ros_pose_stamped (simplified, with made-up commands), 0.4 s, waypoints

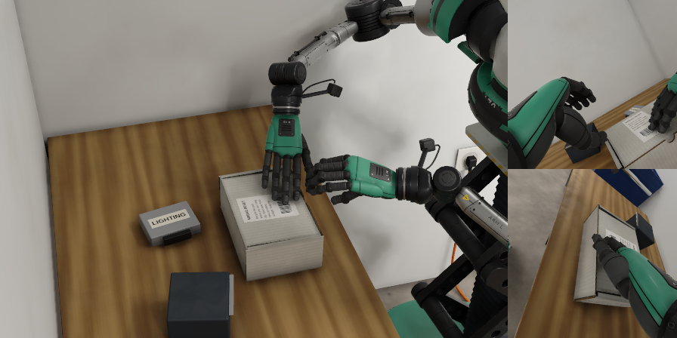R 457 -187 70, -1 -1 -100, 39 92 -2, 31, tips 55 104 74, 27 143 97, 4 156 99, -18 145 97, -40 123 85. L 475 22 200, 60 -44 -67, -65 21 -73, 55, tips 15 -12 124, 21 -81 125, 4 -82 125, -13 -82 121, -27 -84 109. Base. Camera 968 1064 1133, -25 -75 -61, -94 33 -1
right_pose: {position: {x: 0.4572, y: -0.1865, z: 0.0698}, orientation: {x: -0.197, y: -0.980, z: 0.008, w: 0.001}}
right_gripper: {position: 0.0307}
right_thumb: {thumb_x: 0.0551, thumb_y: 0.1037, thumb_z: 0.0741}
right_index: {index_x: 0.0266, index_y: 0.1430, index_z: 0.0971}
right_middle: {middle_x: 0.0041, middle_y: 0.1560, middle_z: 0.0990}
right_ring: {ring_x: -0.0178, ring_y: 0.1450, ring_z: 0.0974}
right_little: {little_x: -0.0400, little_y: 0.1226, little_z: 0.0855}
left_pose: {position: {x: 0.4751, y: 0.0217, z: 0.1997}, orientation: {x: -0.498, y: 0.765, z: -0.382, w: 0.146}}
left_gripper: {position: 0.0549}
left_thumb: {thumb_x: 0.0148, thumb_y: -0.0116, thumb_z: 0.1243}
left_index: {index_x: 0.0215, index_y: -0.0815, index_z: 0.1249}
left_middle: {middle_x: 0.0037, middle_y: -0.0816, middle_z: 0.1253}
left_ring: {ring_x: -0.0127, ring_y: -0.0821, ring_z: 0.1213}
left_little: {little_x: -0.0275, little_y: -0.0844, little_z: 0.1091}
base: {forward: 0.0000, left: 0.0000, turn_left: 0.000}

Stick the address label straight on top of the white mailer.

right_pose: {position: {x: 0.4573, y: -0.1866, z: 0.0691}, orientation: {x: -0.196, y: -0.980, z: 0.014, w: 0.005}}
right_gripper: {position: 0.0289}
right_thumb: {thumb_x: 0.0551, thumb_y: 0.1038, thumb_z: 0.0740}
right_index: {index_x: 0.0272, index_y: 0.1437, index_z: 0.0964}
right_middle: {middle_x: 0.0050, middle_y: 0.1524, middle_z: 0.1026}
right_ring: {ring_x: -0.0178, ring_y: 0.1446, ring_z: 0.0978}
right_little: {little_x: -0.0400, little_y: 0.1227, little_z: 0.0853}
left_pose: {position: {x: 0.4757, y: 0.0218, z: 0.1988}, orientation: {x: -0.498, y: 0.765, z: -0.382, w: 0.145}}
left_gripper: {position: 0.0551}
left_thumb: {thumb_x: 0.0148, thumb_y: -0.0121, thumb_z: 0.1243}
left_index: {index_x: 0.0214, index_y: -0.0817, index_z: 0.1249}
left_middle: {middle_x: 0.0037, middle_y: -0.0817, middle_z: 0.1252}
left_ring: {ring_x: -0.0126, ring_y: -0.0820, ring_z: 0.1213}
left_little: {little_x: -0.0273, little_y: -0.0841, little_z: 0.1087}
base: {forward: 0.0000, left: 0.0001, turn_left: 0.000}
